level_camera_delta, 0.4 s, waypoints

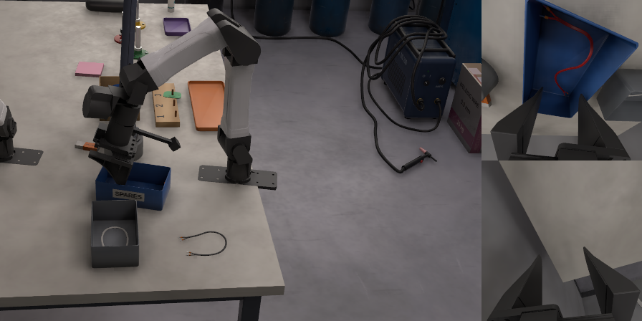R -526 1015 1305, 1 100 4, 100 -1 -2, 75. L -188 1074 1505, -27 96 -5, 0 -5 -100, 65. Camera 1130, 5 56 83, 100 -8 0

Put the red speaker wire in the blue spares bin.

L549424502499489501510
